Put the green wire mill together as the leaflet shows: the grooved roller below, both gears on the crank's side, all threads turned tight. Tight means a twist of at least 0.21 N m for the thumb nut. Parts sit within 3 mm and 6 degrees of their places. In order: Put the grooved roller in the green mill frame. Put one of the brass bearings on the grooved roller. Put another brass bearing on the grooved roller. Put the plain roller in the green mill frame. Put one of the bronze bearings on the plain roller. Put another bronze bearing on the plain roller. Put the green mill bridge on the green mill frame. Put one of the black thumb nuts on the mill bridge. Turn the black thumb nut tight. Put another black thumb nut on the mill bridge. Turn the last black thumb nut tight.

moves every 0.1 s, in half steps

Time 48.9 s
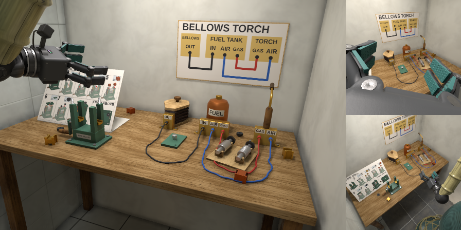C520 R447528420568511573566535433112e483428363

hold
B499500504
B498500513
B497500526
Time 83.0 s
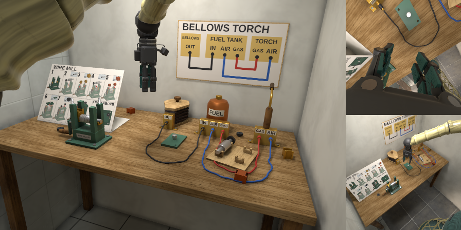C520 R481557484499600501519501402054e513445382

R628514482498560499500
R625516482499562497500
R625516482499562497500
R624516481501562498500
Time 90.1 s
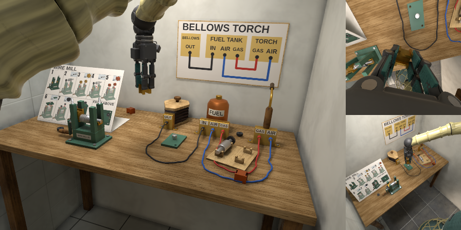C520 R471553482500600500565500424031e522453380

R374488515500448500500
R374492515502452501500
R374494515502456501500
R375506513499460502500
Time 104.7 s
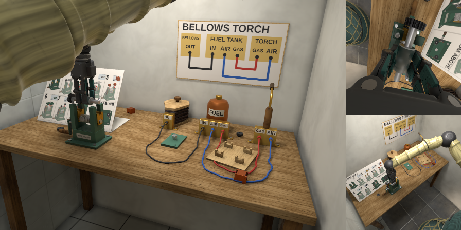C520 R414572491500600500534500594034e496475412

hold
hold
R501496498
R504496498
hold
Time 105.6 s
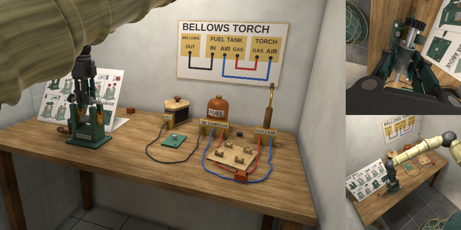C520 R415573491500600500534500594034e497475412

R498520499
R498530499499498502500
R501530498
R501520498500500500500
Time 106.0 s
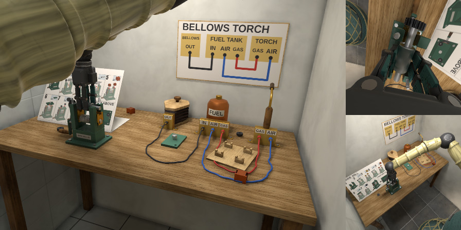C520 R415580491499600499533501594034e497478413

hold
hold
hold
hold
R500498500
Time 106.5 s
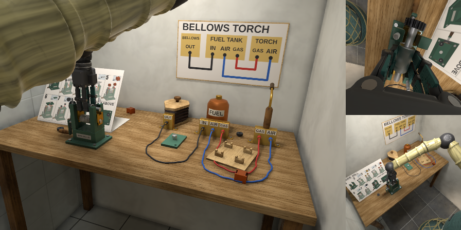C520 R415580491500600499533501594034e496479413

R500500500
R500504500
R500504500
R499504497
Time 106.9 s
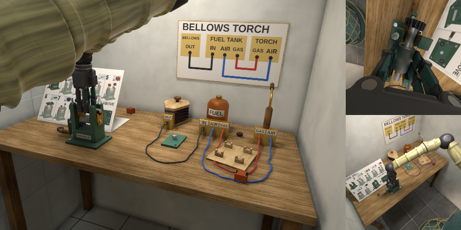C520 R415582491500600499533501594034e496480414

R499504497
R498504499
R500504500
R500506500
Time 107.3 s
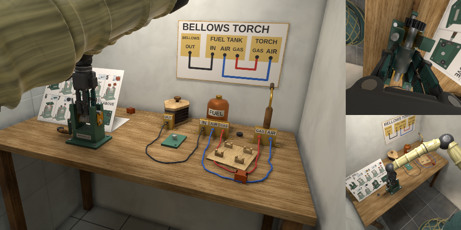C520 R415584491500600499533501594034e496481414

R498506499
R498504499
hold
hold
R500496500
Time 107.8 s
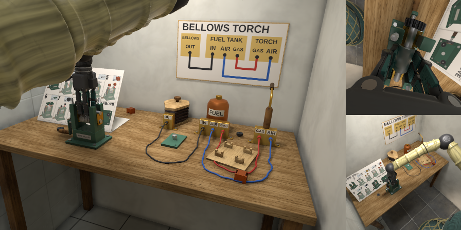C520 R415584491500600500533500594034e496481414

hold
hold
hold
R498500499500500500513
hold
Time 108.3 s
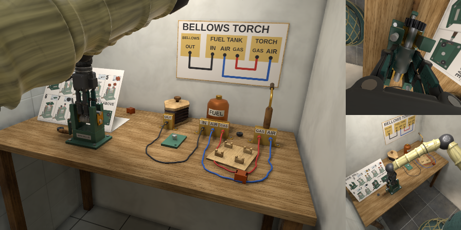C520 R415584491500600499533501594042e496481414

hold
R500500500
R500490500
R498468499
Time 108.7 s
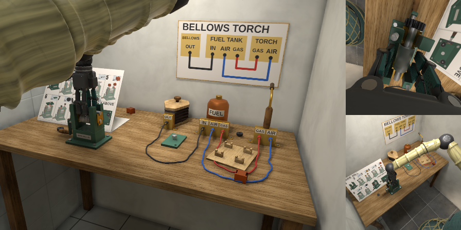C520 R415582491500600499533501594047e496481414

R498442499
R499422497
R507414497500504500504
R517422492501512503500
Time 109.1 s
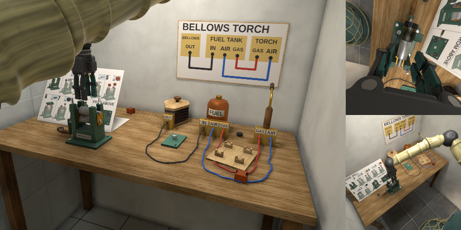C520 R416566490499600500536500593051e498473410

R542436481502524504506
R578460463505538508500
R605480451505552510500
R612496446507560511500
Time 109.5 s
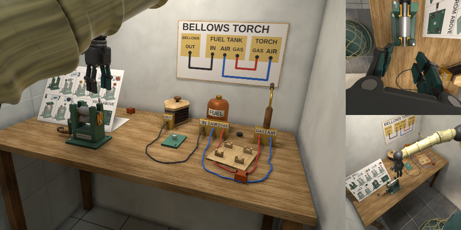C520 R434558482494600505564500577054e513466397

R608506449510564511500
R600512451513564510500
R592514453512564507500
R588514455512566507500
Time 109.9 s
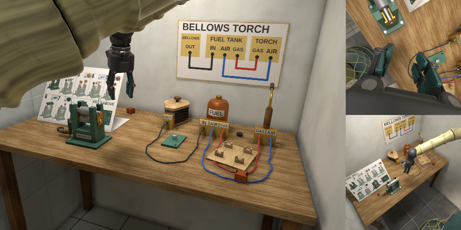C520 R456561472492598518593500538054e531462377

R584516458513566506500
R581518458515566502500
R578518461514566499500
R577518462514566497500
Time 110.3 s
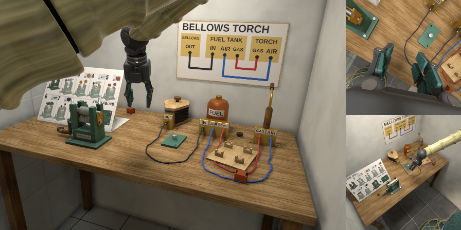C520 R474565463503595531599501489054e540459361

R576522464514566497500
R574522463513566494500
R574522463512566491500e511502481
R575522466512568488500
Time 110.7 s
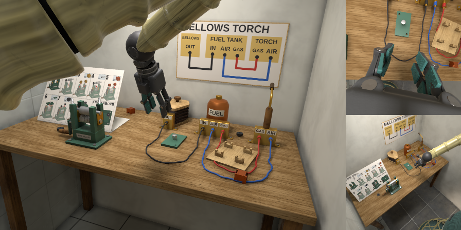C520 R491570454523591534582501442054e543458354

R576526464510568487500
R576528467510566487500
R577528465508566486500
R580530464505568484500
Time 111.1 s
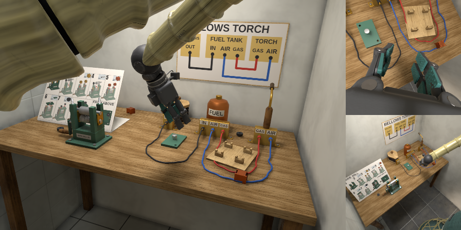C520 R508576447546586523544501410054e544460354

R585532465503568483500
R587536464501568482500
R592540460501566482500
R598546459499566483500
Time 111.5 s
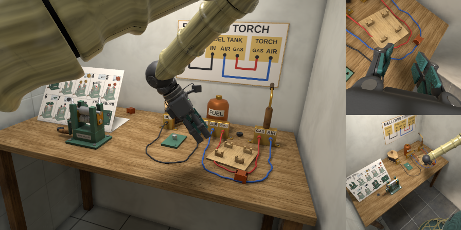C520 R528585438561579498495501400054e544464359

R603554457496564484500
R602560459495556485500
R589560461495544490500
R564550471497526493500
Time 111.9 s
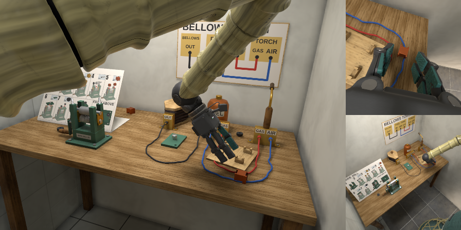C520 R548598430561574472458500409054e546473363

R536536482
R513518494
hold
R497498501
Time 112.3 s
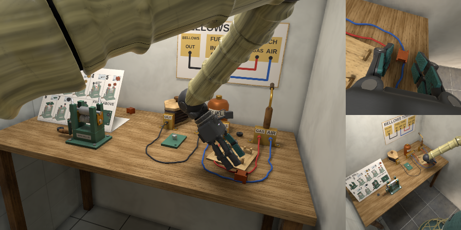C520 R552601428562573471457500410054e547477363

hold
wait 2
R497498501
R496498500
hold
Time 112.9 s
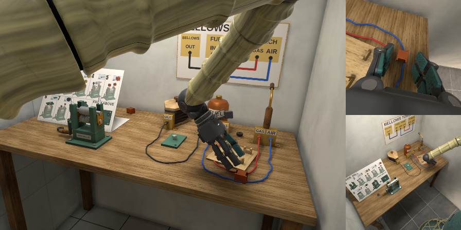C520 R551601428562573471457500410054e547477363

hold
R508518495500502500500
R517536492
R521542489
